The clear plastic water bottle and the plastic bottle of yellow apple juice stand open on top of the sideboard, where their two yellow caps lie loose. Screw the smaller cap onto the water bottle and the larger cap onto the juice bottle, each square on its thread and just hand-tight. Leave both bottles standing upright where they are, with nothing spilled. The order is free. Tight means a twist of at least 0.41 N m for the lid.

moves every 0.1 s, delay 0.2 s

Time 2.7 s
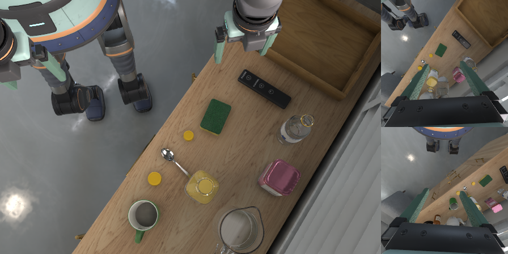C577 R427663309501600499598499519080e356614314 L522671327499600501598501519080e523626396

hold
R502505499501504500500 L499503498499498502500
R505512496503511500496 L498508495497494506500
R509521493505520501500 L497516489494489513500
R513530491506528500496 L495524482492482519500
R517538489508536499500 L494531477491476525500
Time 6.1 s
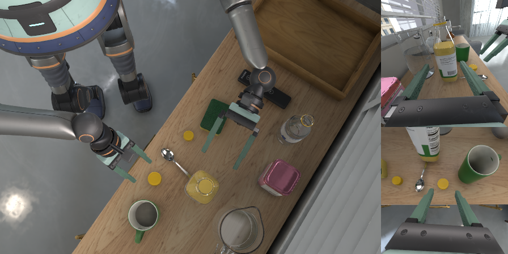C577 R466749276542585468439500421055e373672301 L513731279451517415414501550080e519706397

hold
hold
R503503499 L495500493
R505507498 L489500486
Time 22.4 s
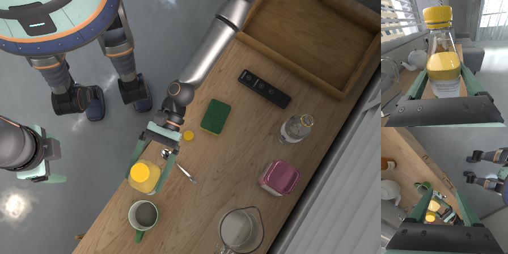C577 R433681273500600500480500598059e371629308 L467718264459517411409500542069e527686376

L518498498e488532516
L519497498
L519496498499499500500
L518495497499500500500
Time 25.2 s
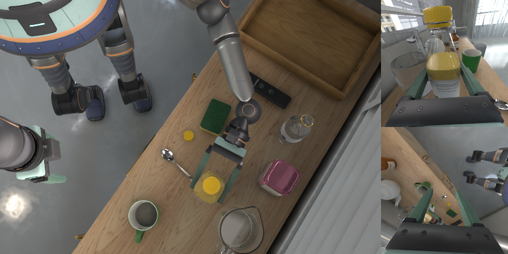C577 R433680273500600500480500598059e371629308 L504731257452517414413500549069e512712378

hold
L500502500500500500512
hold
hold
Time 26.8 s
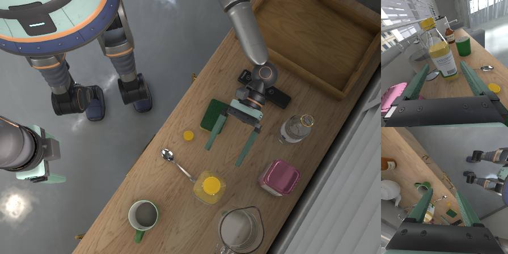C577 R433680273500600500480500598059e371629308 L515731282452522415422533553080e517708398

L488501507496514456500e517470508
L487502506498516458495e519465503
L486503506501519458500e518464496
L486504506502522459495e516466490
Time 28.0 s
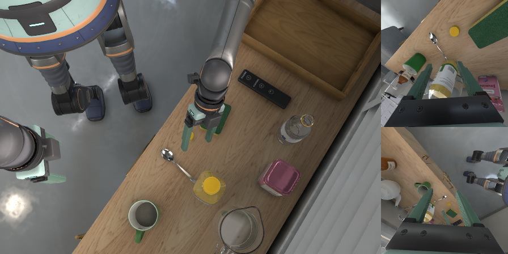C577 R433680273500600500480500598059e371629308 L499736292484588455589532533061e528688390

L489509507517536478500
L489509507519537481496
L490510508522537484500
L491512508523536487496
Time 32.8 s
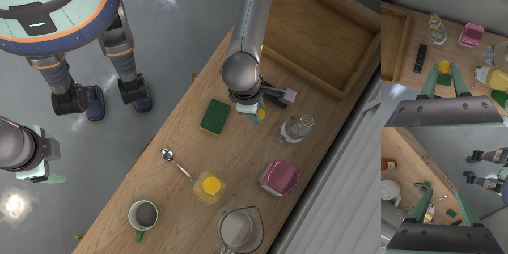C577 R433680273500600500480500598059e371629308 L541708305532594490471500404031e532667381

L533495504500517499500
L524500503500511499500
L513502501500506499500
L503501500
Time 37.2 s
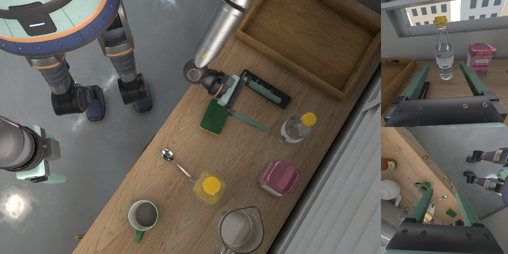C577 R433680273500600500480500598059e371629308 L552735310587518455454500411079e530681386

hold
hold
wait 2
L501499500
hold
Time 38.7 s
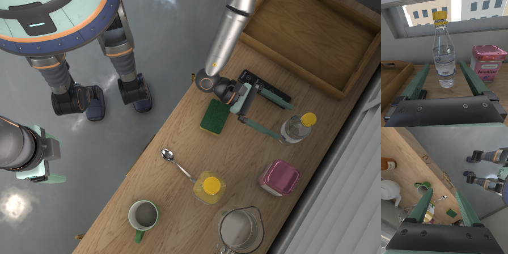C577 R433680273500600500480500598059e371629308 L562737305588517455455500411079e530681384

L517500492
L509500496
hold
hold
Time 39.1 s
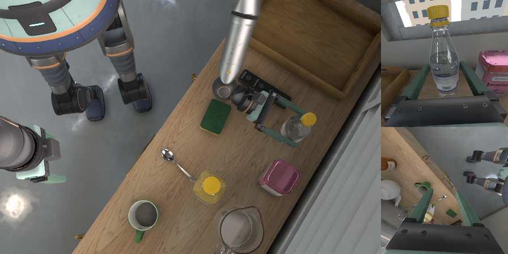C577 R433680273500600500480500598059e371629308 L572737299588517455454500411079e530681382

L500500500500500500495
hold
L500500500500500500495
hold
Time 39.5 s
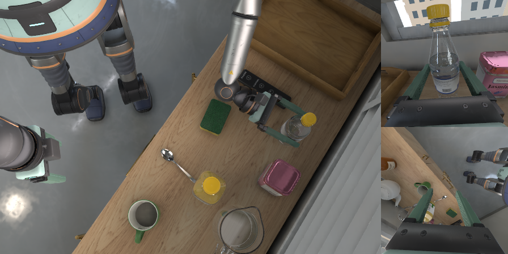C577 R433680273500600500480500598059e371629308 L573737299588517455454500411074e530681382

L500500500500500500495
hold
L500500500500500500495
hold
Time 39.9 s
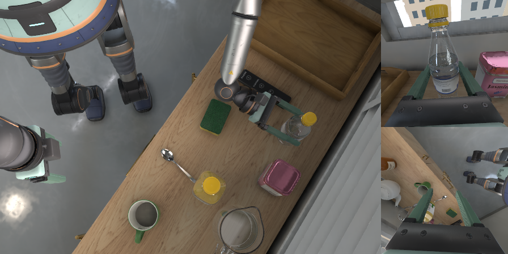C577 R433680273500600500480500598059e371629308 L573737299588517455454500411064e530681382

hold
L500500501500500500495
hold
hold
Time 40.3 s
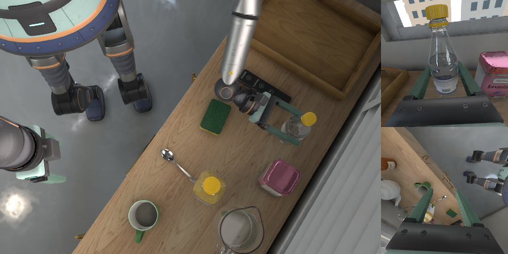C577 R433680273500600500480500598059e371629308 L573737299588517455454500411061e530681382

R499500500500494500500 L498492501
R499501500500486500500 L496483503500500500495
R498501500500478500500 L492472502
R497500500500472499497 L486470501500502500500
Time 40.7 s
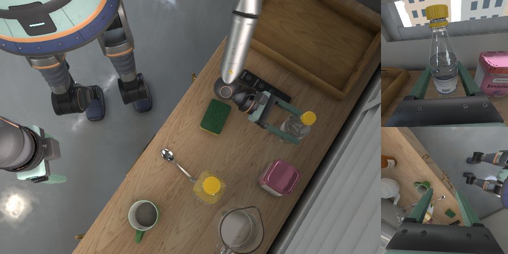C577 R433681273500600500471500596059e371629308 L572734300588517455454500411060e530680383

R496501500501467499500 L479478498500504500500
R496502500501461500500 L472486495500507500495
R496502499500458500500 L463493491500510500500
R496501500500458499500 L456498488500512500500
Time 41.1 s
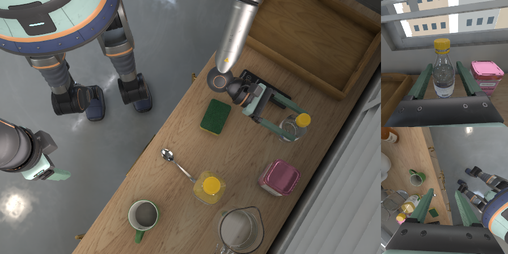C577 R432681273500600500434500575056e369630307 L565724300585517451450500413062e531676387

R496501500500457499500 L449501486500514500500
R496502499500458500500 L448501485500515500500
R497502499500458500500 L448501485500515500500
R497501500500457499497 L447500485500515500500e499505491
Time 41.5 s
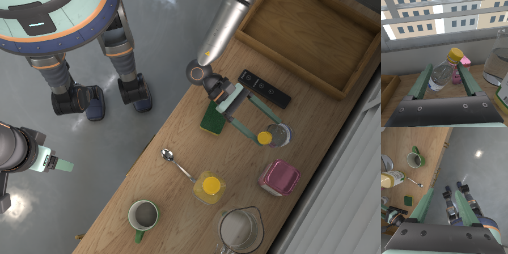C577 R430682273500600500402500520056e367632305 L545723295575517436435500424062e531676388

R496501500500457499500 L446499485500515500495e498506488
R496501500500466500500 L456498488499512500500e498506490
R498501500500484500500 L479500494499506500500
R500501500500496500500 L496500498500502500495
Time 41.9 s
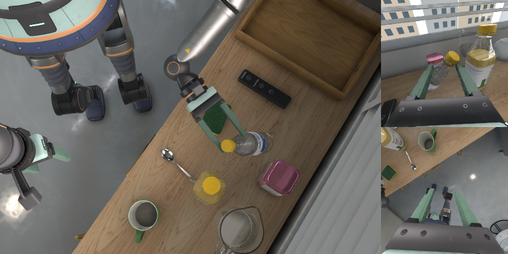C577 R428682273500600500409500458053e365634304 L522723289559518421420500440052e531679384

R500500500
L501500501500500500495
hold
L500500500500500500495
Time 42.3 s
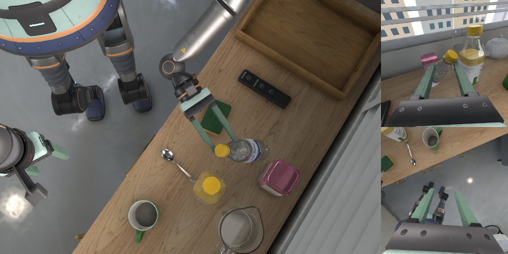C577 R428682273500600500413500451053e365634304 L519723288556517419418500443042e530680382

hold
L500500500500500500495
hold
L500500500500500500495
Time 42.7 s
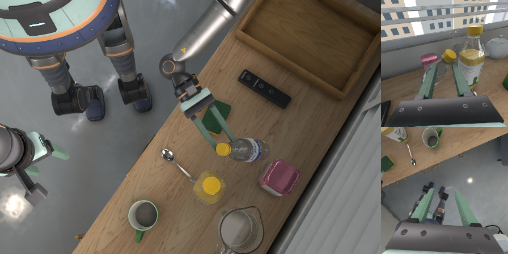C577 R428682273500600500413500451053e365634304 L519723288556517419418500443033e530680382

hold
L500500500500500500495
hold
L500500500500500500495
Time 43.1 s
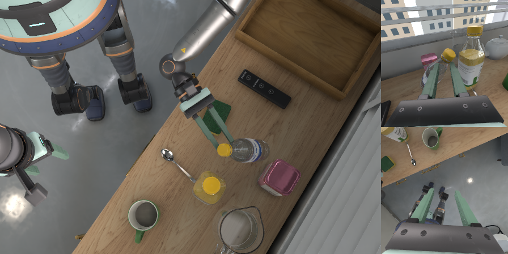C577 R428682273500600500413500451053e365634304 L519723288556517419418500443022e530680382

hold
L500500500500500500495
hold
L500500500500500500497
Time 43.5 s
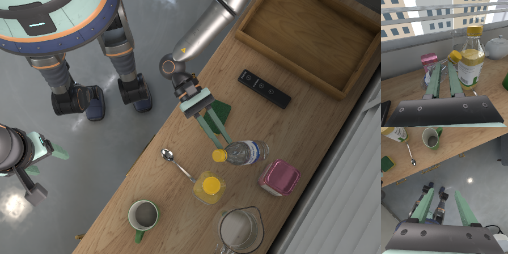C577 R428682273500600500413500451053e365634304 L519723288556517419418500443012e530680382

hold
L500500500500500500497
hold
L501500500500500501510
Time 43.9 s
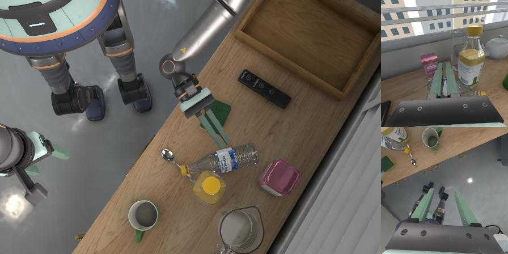C577 R428682273500600500413500451053e365634304 L519723288556517419418500443000e530680382

L504501499498497504500
L508502498496494508515
L514503497491490516500
L520503496487485524506
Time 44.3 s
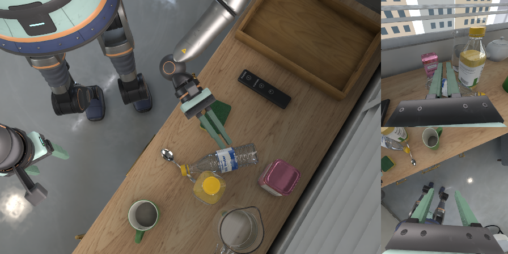C577 R428682273500600500413500451053e365634304 L520723288558518420419496441013e530680382

L524505496483480529500
L526505497479476532507
L525506499477474534500
L521506500477474532506
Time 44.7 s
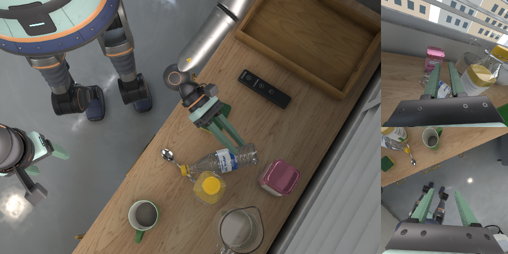C577 R428682273500600500413500451053e365634304 L531725286570528434453448429028e529682379

L519506501476473531500
L516507502475472530506
L513508504475470529500e497504492
L510508504475469528506
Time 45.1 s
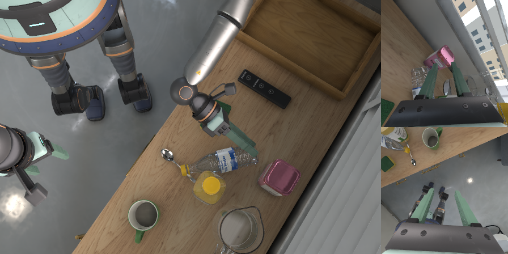C577 R428682273500600500413500451053e365634304 L538728286576541449506418443039e528684377

L506508504475469527500
L503510504476469527506
L500510504477467526500
L497511503478465525506
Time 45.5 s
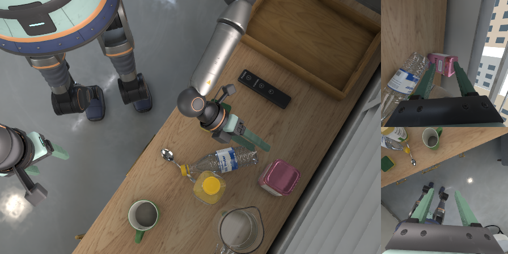C577 R428682273500600500413500451053e365634304 L542732287574558466559420491051e527687374

L493512502479464524500
L491512501480464523506
L488512500481463523500
L485512499482461523507e492509489
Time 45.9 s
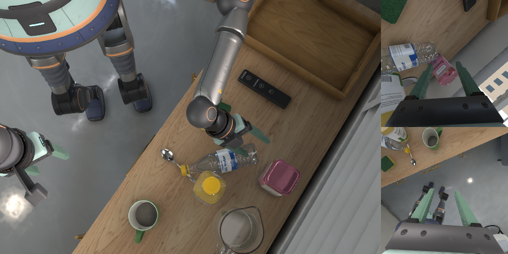C577 R428682273500600500413500451053e365634304 L540737288562576481573453549063e524691370

L482510497484461522500e491509488
L481507494486461522505
L479507494488462522500
L479505494491465520503
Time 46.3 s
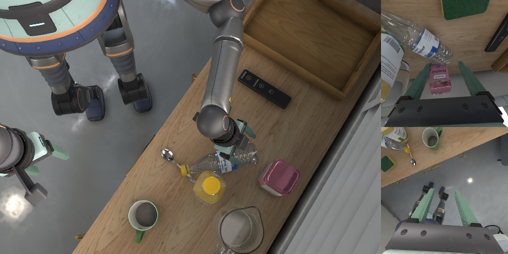C577 R428682273500600500413500451053e365634304 L533741288540591490539493592076e520696365

L481503494494470517500
L486502494496477513500
L490501495498484509500
L494500497499490505500
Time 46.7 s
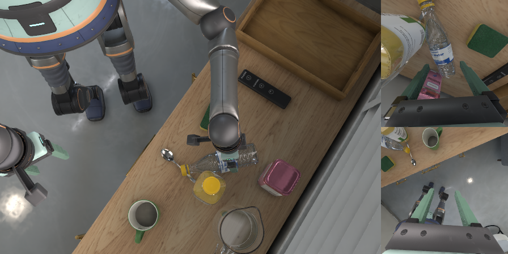C577 R428682273500600500413500451053e365634304 L524743285517598493491508599079e514701360

L497499498499496502500
hold
hold
L502510500
